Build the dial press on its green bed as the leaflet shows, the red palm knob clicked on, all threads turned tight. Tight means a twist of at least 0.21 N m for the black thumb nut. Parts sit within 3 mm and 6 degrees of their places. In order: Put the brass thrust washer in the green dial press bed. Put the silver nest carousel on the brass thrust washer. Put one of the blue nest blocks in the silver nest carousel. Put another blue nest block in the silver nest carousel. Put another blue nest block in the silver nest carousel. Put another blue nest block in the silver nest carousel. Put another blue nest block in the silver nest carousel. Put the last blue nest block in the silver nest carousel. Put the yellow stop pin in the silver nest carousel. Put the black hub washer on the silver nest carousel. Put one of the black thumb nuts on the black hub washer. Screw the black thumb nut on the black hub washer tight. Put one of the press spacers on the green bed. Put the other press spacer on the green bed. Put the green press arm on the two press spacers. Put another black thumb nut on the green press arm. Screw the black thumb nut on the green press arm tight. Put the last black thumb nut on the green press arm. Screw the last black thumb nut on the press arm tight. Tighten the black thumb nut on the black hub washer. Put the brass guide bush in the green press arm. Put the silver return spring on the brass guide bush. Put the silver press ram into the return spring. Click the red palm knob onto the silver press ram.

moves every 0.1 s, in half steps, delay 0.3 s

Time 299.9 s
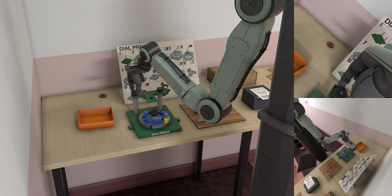C527 R487665585499600500462499592009t512535648i524574650m509554575r487551567e564643502

R502500498500522500500t520536486
R502500498500520500500
R502500498498520500500t522536486
R500500496498522498500
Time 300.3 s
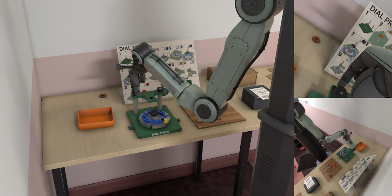C527 R487665585499600501487499599009t512535648i524574650m509554575r487551567e561642502

R502500498500496500500
Rt523537485
hold
hold
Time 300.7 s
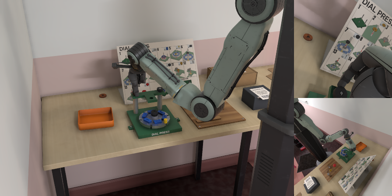C527 R487665585500600500498500600010t512535648i524574650m509554575r487551567e558641503

Rt522537485i503468486
Rt516529490i502474489
Rt507510498i500491497
Rt500499500i500501500
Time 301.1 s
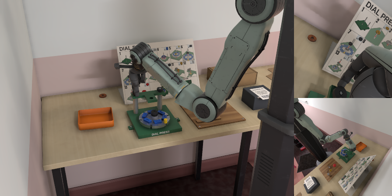C527 R487665585499600500492500600010t514535648i524574650m509554575r487551567e559641502

hold
Rt501500500i500501500
Rt502500500
Rt502498500i500502500
Rt504495500i498507500m500499504r500499503
Rt506492500i497511499m500499507r500497507
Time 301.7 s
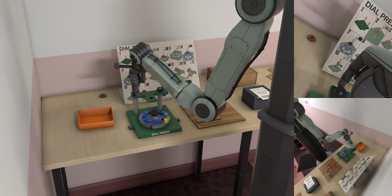C527 R487665585499600500493500600014t513532648i524576650m509554575r487551567e559641502

Rt505495500i496507499m500500507r500497508
Rt503499500m499500507r500498507
Rm499500507r500500505
R502498496m500500503r500500504
R502490496m500500503
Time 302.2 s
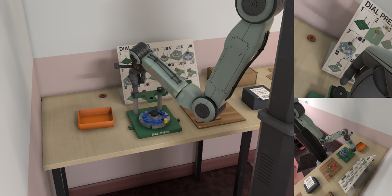C527 R487665585499600500494500600025t518525648i521586650m509553582r487549574e559641502

R502480496502502500500m500500502
R502476496502514502500
R505480494500524502500m500500502
R509486491500528502500
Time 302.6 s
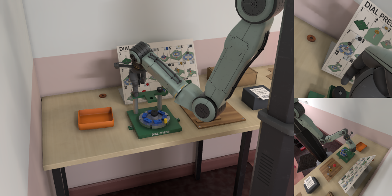C527 R487664585499600500494500600024t519527648i520586650m508553587r487548579e559641502

R513494485500532502500
R518500481500532502500
R518504481500532502500
R518508483500532504500
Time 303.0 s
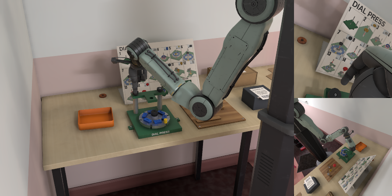C527 R488660584498600501506499600023t519527648i520586650m508552589r487548580e556640503

R513510485502528502500
R509506491502516500500
hold
hold
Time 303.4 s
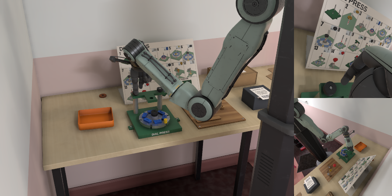C527 R492660580495600502534500594023t519527648i520586650m508552590r487548580e555640502

hold
hold
hold
R502500496
hold
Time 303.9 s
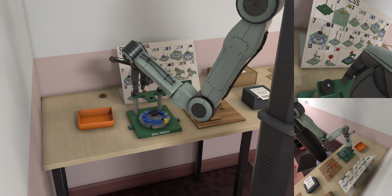C527 R492661580495600503541499591023t519527648i520586650m508552590r487548580e555640502

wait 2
R500498498
R502488498e480476518
R502472498e482460519
R502460498e482450519
R502452496e480448520
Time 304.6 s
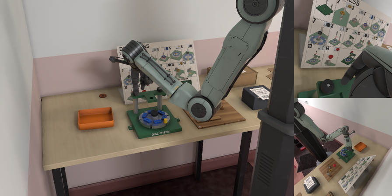C527 R493660579495600503541499591023t519527648i520586650m508552590r487548580e555640502

R500450496e478448520
R500458498e478448520
R500462498e482450519
R502462498e482450519
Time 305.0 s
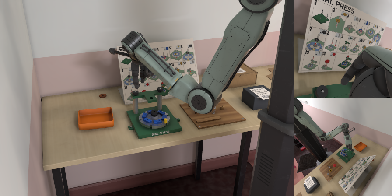C527 R493650579495600503541499591023t519527648i520586650m508552590r487548580e555632502

R502464496e482450519
R502462496e482450519
R500464498e480450518
R500464498e480450520
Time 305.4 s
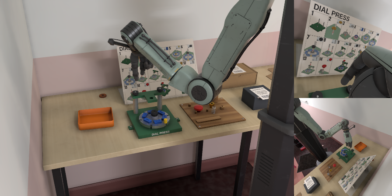C527 R493642580495600503541499591023t519527648i520586650m508552590r487548580e554623502

R502462496e480450520
R502466496e482450519
R502478498e484452517
R502490498
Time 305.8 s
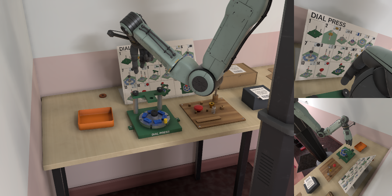C527 R493632579495600503541499591023t519527648i520586650m508552590r487548580e555614502

hold
hold
hold
hold
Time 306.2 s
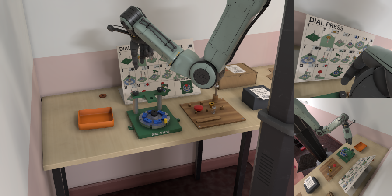C527 R493628579495600503540499591023t519527648i520586650m508552590r487548580e555607501

R511502507500504500500
R526506518500508500500
R546516528500512502500
R560528529500514502500
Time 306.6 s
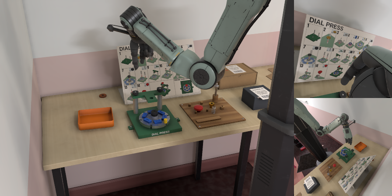C527 R493628580495600503541499591023t519527648i520586650m508552590r487548580e555608501

R568546520502518502500
R572566506502520502500
R560580483502520502500
R543586464502522500500
